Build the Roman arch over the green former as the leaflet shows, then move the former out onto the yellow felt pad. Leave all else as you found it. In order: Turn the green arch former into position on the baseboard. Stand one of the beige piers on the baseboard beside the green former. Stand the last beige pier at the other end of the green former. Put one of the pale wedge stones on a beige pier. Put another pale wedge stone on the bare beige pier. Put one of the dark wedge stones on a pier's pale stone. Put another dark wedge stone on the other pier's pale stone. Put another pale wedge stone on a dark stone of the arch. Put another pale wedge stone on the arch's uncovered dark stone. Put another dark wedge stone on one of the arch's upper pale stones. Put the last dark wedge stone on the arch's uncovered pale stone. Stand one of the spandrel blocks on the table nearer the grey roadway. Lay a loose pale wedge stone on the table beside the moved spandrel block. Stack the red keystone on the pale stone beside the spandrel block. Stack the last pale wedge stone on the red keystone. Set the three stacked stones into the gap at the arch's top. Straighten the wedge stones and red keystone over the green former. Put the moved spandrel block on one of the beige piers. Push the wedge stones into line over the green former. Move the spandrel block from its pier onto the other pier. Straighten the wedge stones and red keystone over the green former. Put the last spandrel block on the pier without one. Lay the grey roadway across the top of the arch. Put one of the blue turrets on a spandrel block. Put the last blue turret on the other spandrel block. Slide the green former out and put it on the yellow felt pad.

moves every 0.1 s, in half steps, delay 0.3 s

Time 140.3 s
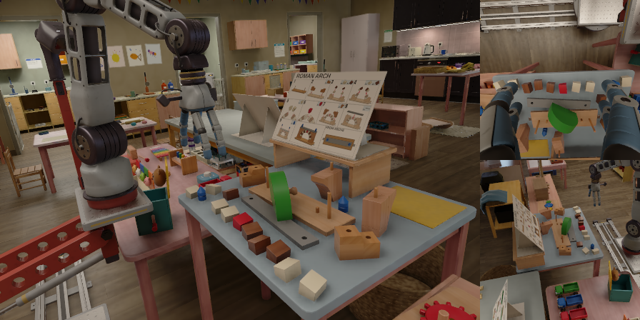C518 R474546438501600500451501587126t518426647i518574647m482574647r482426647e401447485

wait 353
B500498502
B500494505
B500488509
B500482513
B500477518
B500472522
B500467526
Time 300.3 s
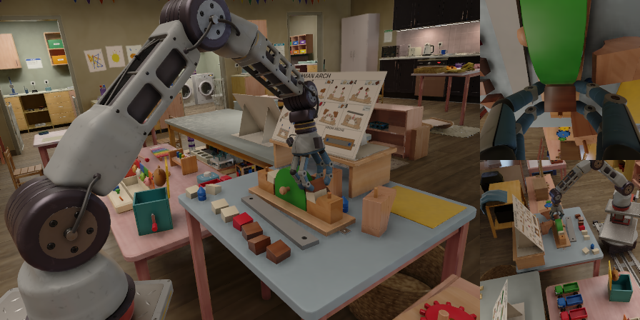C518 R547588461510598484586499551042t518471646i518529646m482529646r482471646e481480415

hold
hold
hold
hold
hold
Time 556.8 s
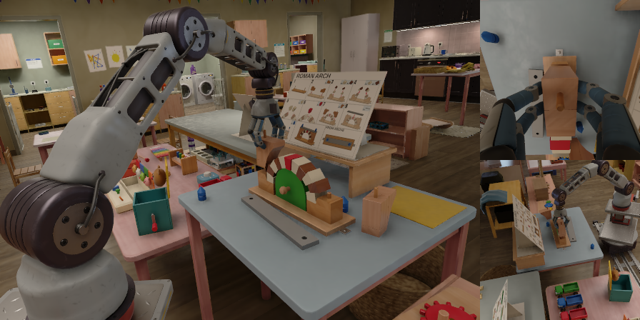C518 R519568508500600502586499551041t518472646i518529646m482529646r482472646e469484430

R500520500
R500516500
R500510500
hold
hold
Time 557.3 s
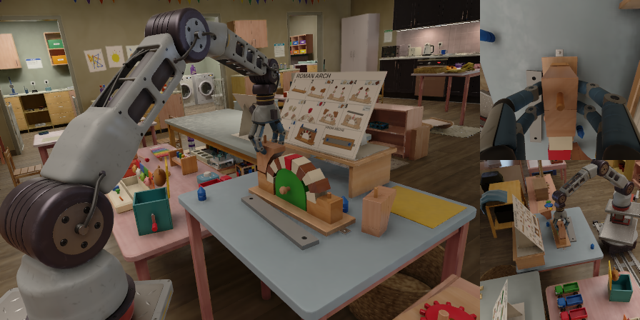C518 R519572508500600502586499552041t518472646i518529646m482529646r482472646e469485430

hold
hold
hold
hold
hold
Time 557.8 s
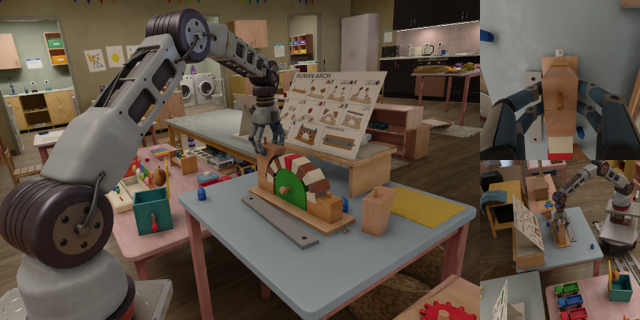C518 R519573508500600502586499552041t518472646i518529646m482529646r482472646e469485431

hold
hold
hold
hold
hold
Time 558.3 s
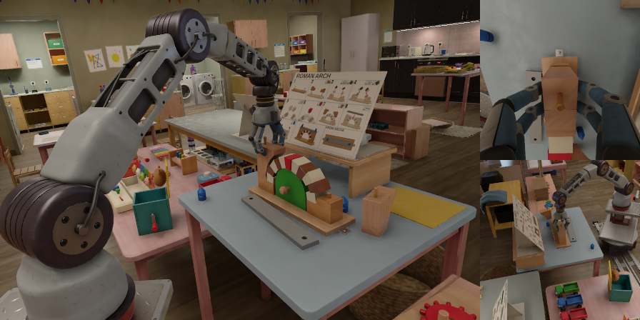C518 R519573508500600502586499552041t518472646i518529646m482529646r482472646e469485431

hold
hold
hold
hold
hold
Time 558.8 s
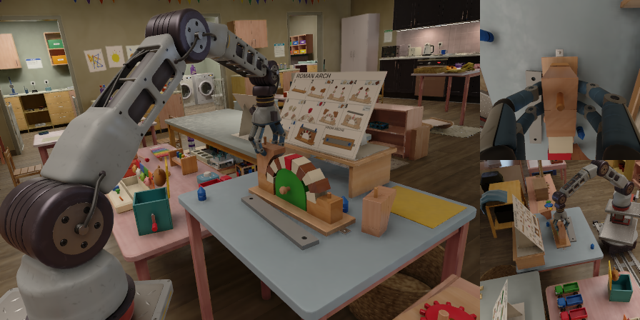C518 R519573508500600502586499552041t518472646i518529646m482529646r482472646e469485431

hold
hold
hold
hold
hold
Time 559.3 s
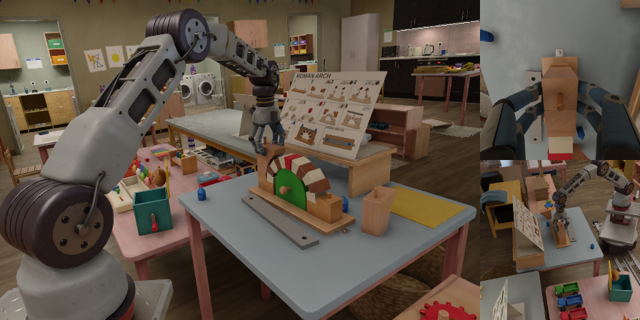C518 R519573508500600502586499552041t518472646i518529646m482529646r482472646e469485431

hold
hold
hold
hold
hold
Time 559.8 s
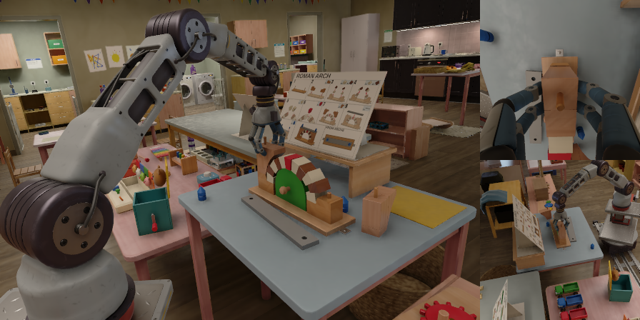C518 R519573508500600502586499552041t518472646i518529646m482529646r482472646e469485431

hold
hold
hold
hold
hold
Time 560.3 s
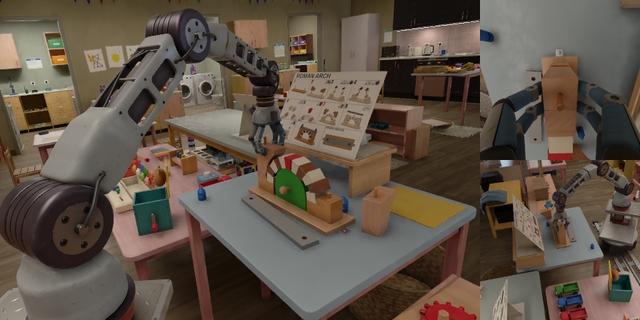C518 R519573508500600502586499552041t518472646i518529646m482529646r482472646e469485431

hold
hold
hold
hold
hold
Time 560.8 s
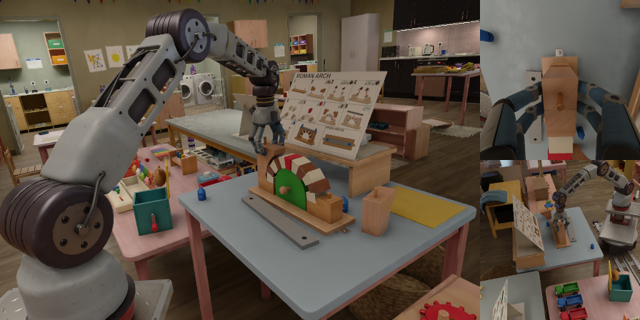C518 R519573508500600502586499552041t518472646i518529646m482529646r482472646e469485431

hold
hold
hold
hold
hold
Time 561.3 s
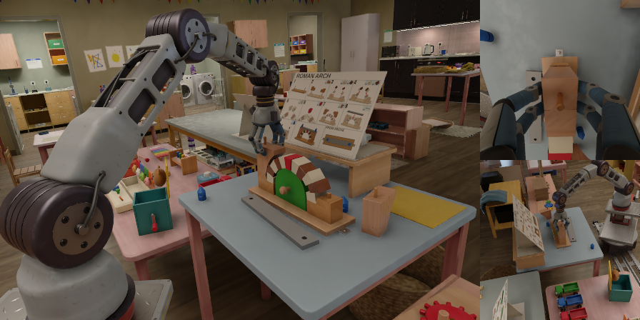C518 R519573508500600502586499552041t518472646i518529646m482529646r482472646e469485431

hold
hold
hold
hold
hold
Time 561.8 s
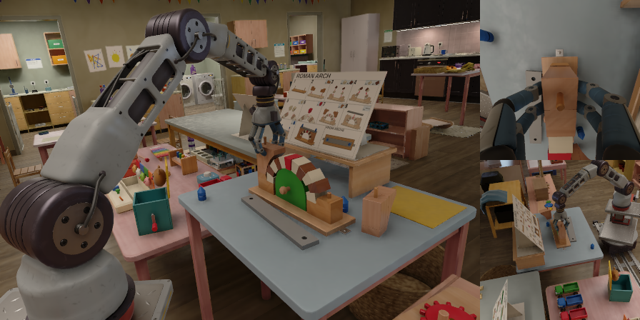C518 R519573508500600502586499552041t518472646i518529646m482529646r482472646e469485431

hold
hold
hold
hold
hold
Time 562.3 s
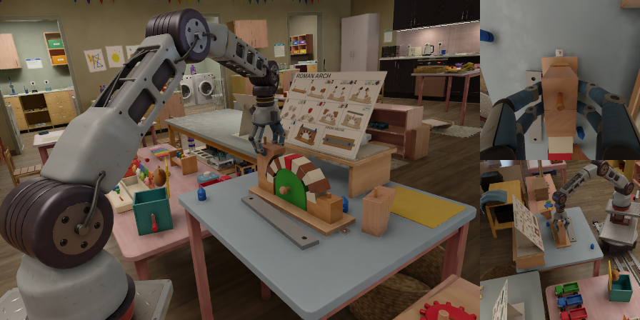C518 R519573508500600502586499552041t518472646i518529646m482529646r482472646e469485431

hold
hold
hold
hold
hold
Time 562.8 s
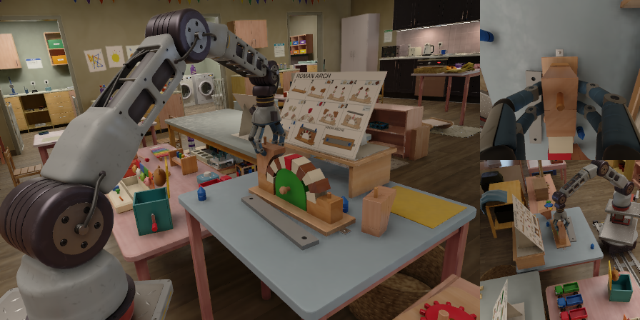C518 R519573508500600502586499552041t518472646i518529646m482529646r482472646e469485431

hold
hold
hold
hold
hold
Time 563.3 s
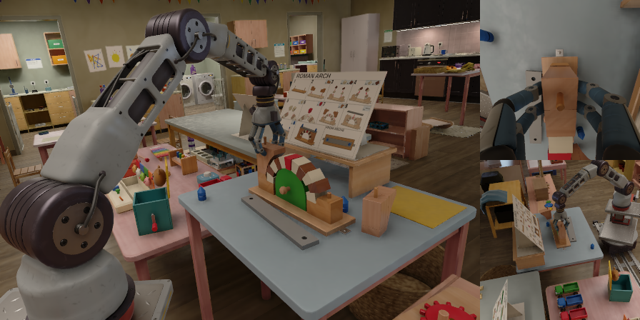C518 R519573508500600502586499552041t518472646i518529646m482529646r482472646e469485431

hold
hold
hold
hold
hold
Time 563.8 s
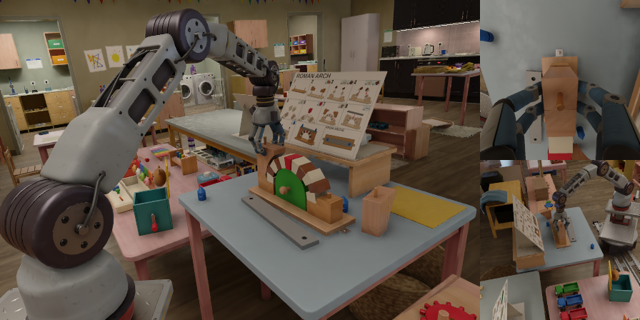C518 R519573508500600502586499552041t518472646i518529646m482529646r482472646e469485431

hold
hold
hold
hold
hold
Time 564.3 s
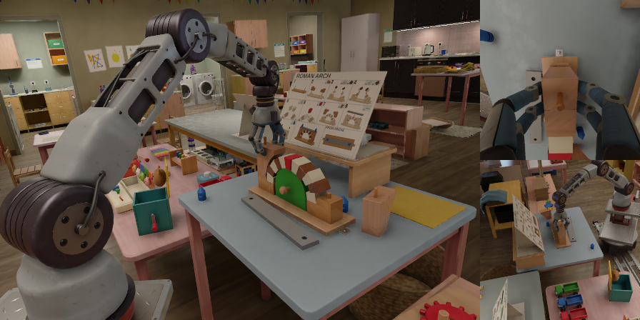C518 R519573508500600502586499552041t518472646i518529646m482529646r482472646e469485431

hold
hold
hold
Ri500460482r500538484
hold
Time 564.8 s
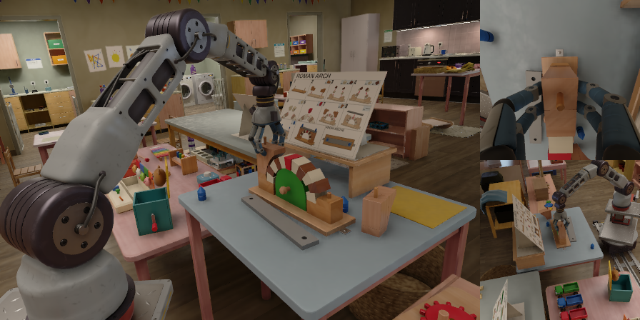C518 R519573508500600502586499552041t518472646i518529646m482529646r482472646e469485431

hold
hold
hold
hold
hold
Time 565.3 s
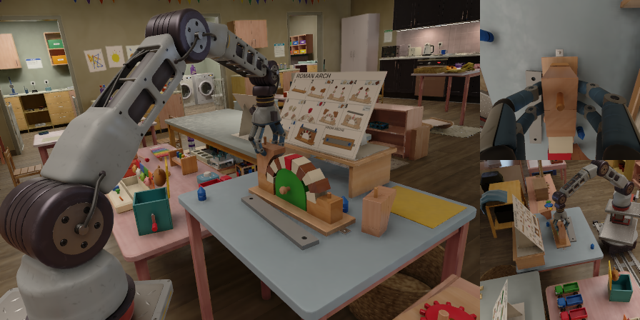C518 R519573508500600502586499552041t518472646i518529646m482529646r482472646e469485431

hold
hold
hold
hold
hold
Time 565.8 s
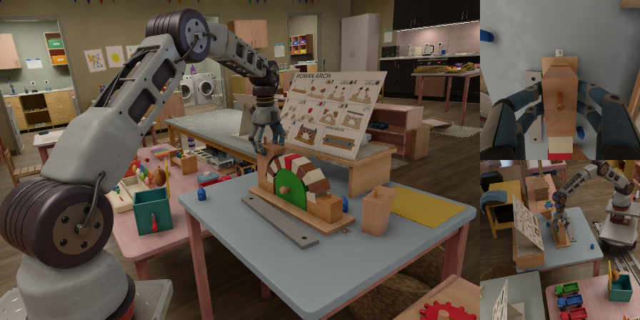C518 R519573508500600502586499552041t518472646i518529646m482529646r482472646e469485431

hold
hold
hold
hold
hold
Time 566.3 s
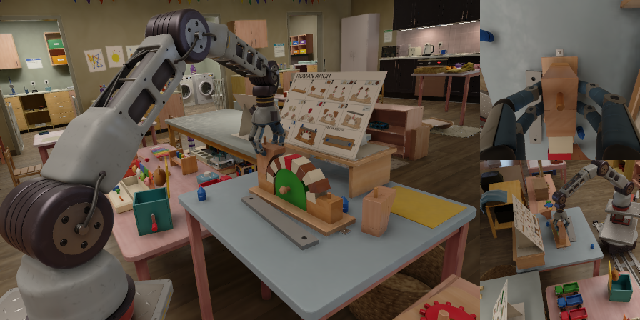C518 R519573508500600502586499552041t518472646i518529646m482529646r482472646e469485431

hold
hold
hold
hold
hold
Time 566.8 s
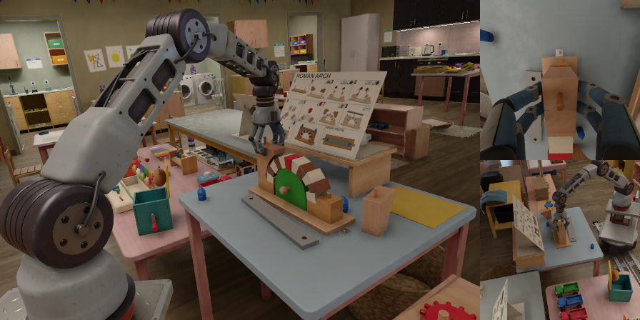C518 R519573508500600502586499552041t518472646i518529646m482529646r482472646e469485431

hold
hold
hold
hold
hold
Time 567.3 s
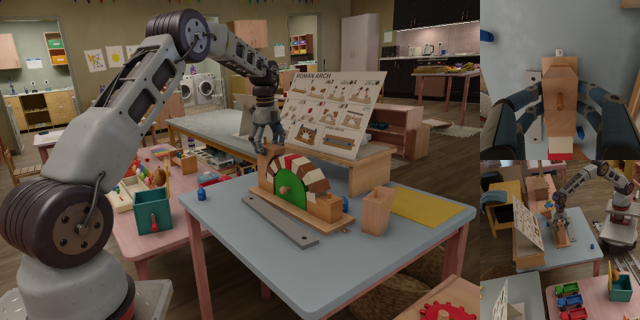C518 R519573508500600502586499552041t518472646i518529646m482529646r482472646e469485431

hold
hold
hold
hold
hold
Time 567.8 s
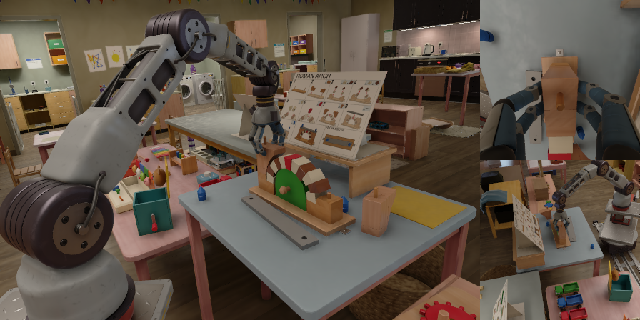C518 R519573508500600502586499552041t518472646i518529646m482529646r482472646e469485431

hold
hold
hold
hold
R500502500t500517495i500474491m500474491r500524492
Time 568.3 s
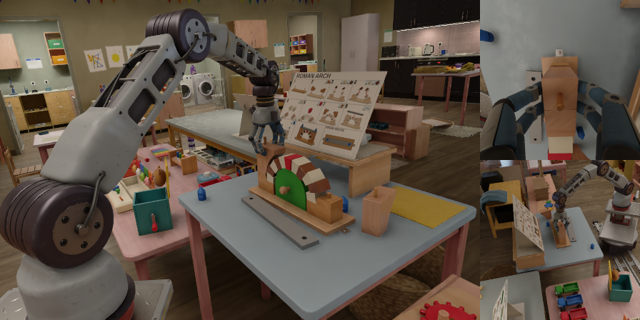C518 R519573508500600502586499552041t518472646i518529646m482529646r482472646e469485431

Rt500503499i500495499m500495499r500504499
Rt500499500i500501500m500500501r500500501
Rm500501500r500499500
Rt500499500
Ri500501500m500500499
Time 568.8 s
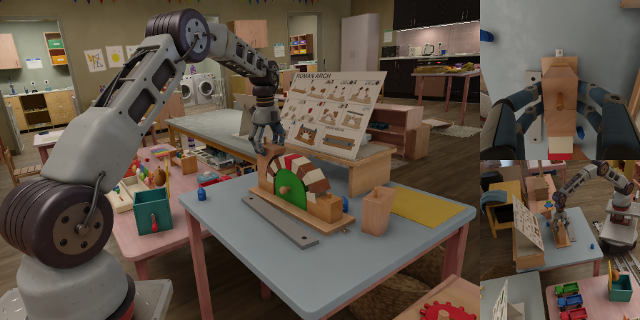C518 R519573508500600502586499552044t518470646i518530646m482530646r482470646e469485431

R500500500t500497500i500503500m500503500r500497500
R501496498t500492500i500508500m500508500r500492500
R504478495t500490500i500510500m500511500r500488500
R508460486t500489500i500511500m500512500r500488500
R525456458498502499500t500489500i500511500m500511500r500489500
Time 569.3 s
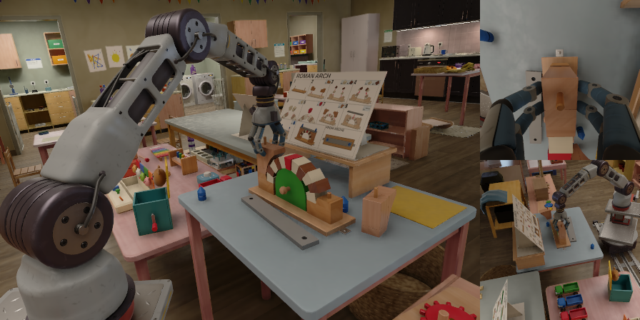C518 R519573508500600502586499552052t518466646i518534646m482534646r482466646e469485430

R543468427497502497500t500490500i500510500m500509500r500491500
R554486406t500494500m500506500
R555496400496500499500
R558504398496502499500i500501500
R558506398497502497500
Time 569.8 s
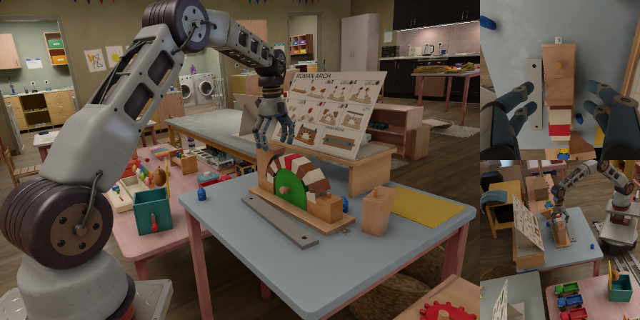C518 R529565492501600501586499551084t518450646i518550646m482550646r482450646e470478422

R558506398
R555508400496500499500
R554512404496502499500
R553516409497502497500
R544524424
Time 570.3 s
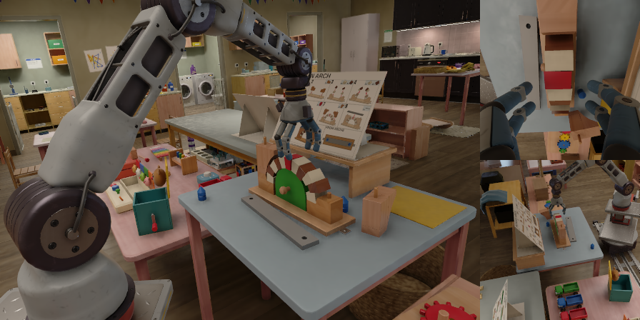C518 R544567466502600498587499550085t518450646i518550646m482550646r482450646e475472409

R532532443496500499500
R519534466
R508528486
R501518496
R500510500
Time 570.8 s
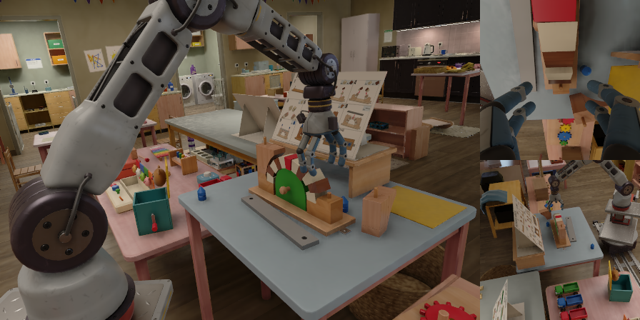C518 R552573451503600496587499549085t518450646i518551646m482550646r482450646e480472403

hold
hold
hold
hold
hold
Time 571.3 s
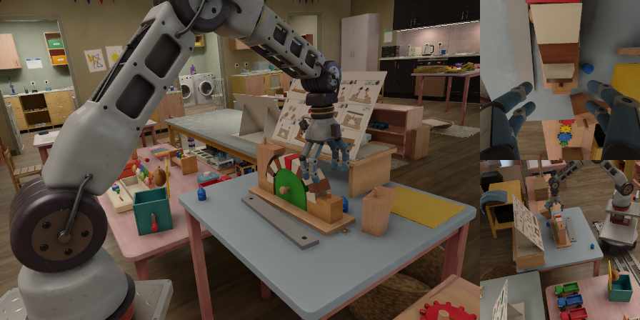C518 R553575450504600496587499549085t518450646i518551646m482550646r482450646e481473403

hold
hold
hold
hold
hold
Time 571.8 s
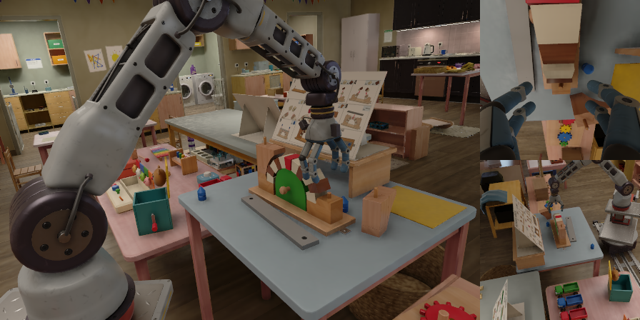C518 R553575450504600496587499549085t518450646i518551646m482550646r482450646e481473403

hold
hold
hold
hold
R500512500t500503500i500497500m500497500r500503500
